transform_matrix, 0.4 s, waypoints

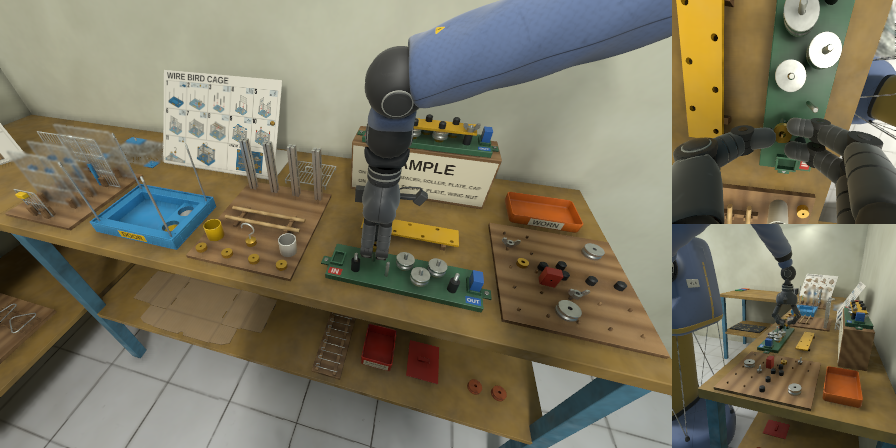R 604 115 56, 0 0 -100, -98 -18 0, 11, tips 0 -21 159, 15 13 161, -15 12 160. Camera 135 28 544, 69 27 -67, 36 -93 0
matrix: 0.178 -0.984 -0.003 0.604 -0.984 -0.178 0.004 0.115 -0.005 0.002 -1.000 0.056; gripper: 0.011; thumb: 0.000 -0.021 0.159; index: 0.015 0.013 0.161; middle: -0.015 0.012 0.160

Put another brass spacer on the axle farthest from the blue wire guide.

matrix: 0.177 -0.984 -0.003 0.604 -0.984 -0.177 0.004 0.114 -0.005 0.003 -1.000 0.047; gripper: 0.000; thumb: 0.000 -0.012 0.154; index: 0.015 0.006 0.157; middle: -0.015 0.006 0.156
